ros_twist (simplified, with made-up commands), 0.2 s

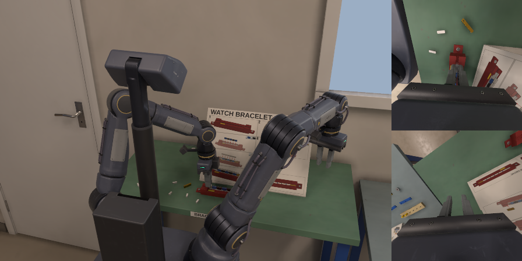R 383 -473 180, 0 0 -100, 41 91 0, 23. L 348 -66 45, -1 -5 -100, 100 0 -1, 5. Base. Camera -766 -379 887, 84 27 -47, 29 -96 -3

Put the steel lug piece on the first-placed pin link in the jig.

right_twist: {linear: {x: 0.000, y: 0.000, z: 0.000}, angular: {x: 0.00, y: 0.00, z: 0.00}}
right_gripper: {position: 0.023}
left_twist: {linear: {x: -0.003, y: 0.003, z: -0.012}, angular: {x: 0.00, y: 0.00, z: 0.00}}
left_gripper: {position: 0.000}
cmd_vel: {linear: {x: 0.000, y: 0.000}, angular: {z: 0.00}}
